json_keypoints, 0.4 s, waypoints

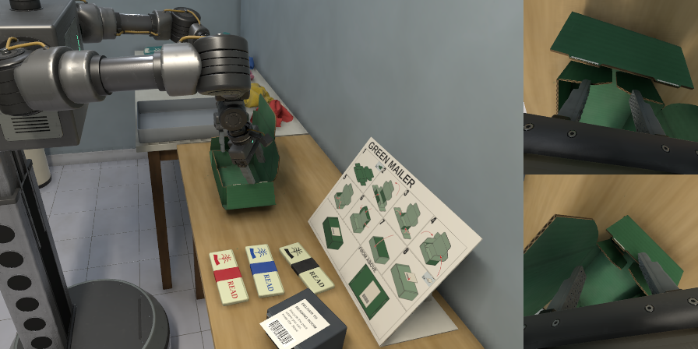R 571 -122 933, 37 12 -92, -55 -77 -33, 74. L 553 124 878, 1 -14 -99, 100 2 1, 56. Base. Camera 297 -1086 1529, 25 82 -52, 96 -26 5
{"right": {"points": [526.4, -137.0, 1043.6, 597.0, -86.1, 948.6, 544.7, -158.3, 917.8]}, "left": {"points": [551.5, 141.2, 996.4, 591.1, 125.4, 878.1, 515.5, 123.6, 877.2]}, "base": [0.0, 0.0, 0.000]}

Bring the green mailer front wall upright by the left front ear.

{"right": {"points": [529.2, -158.7, 1032.4, 582.5, -82.2, 937.3, 571.3, -194.1, 911.1]}, "left": {"points": [550.8, 141.8, 987.3, 591.6, 126.3, 869.4, 516.6, 124.4, 867.6]}}
